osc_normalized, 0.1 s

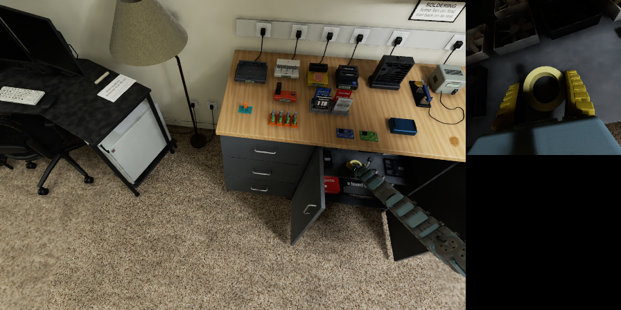R 421 -620 467, 13 -73 -67, -98 -17 0, 71. Base. Camera 867 345 1843, 19 -49 -85, -94 -33 -2

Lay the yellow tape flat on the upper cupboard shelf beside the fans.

[-0.001, 0.004, -0.013, 0.000, 0.000, 0.000, -1.00, 0.000, 0.000, 0.000]
